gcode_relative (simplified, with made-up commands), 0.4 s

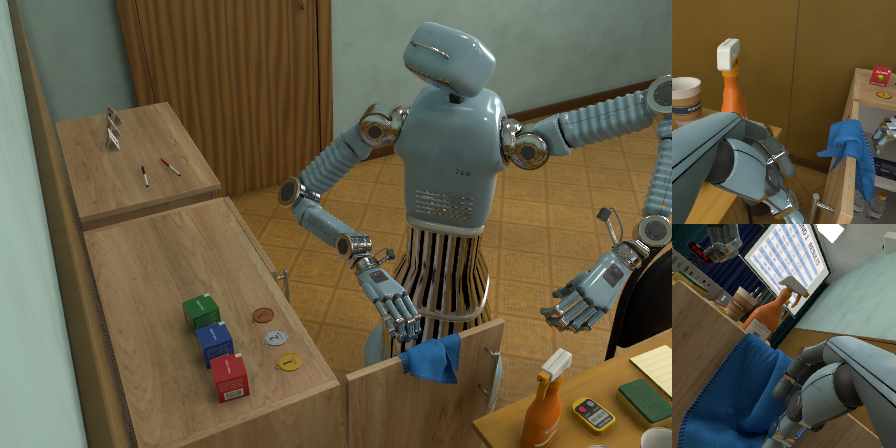R 474 -13 766, 30 30 -91, 65 63 42, 52, tips 16 55 128, 24 123 127, 7 123 127, -11 124 123, -28 127 106. L 411 298 885, -26 -60 -75, -96 24 14, 45, tips 16 -59 127, 25 -120 128, 6 -120 127, -11 -121 122, -27 -123 106. Camera 1497 187 1787, -77 -27 -57, -33 95 -1

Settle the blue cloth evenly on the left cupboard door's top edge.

T1 G91 G1 X-37.7 Y-38.9 Z39.3 A0.0 B0.0 C0.0 S52.1
T2 G91 G1 X0.0 Y0.0 Z0.0 A0.0 B0.0 C0.0 S44.9
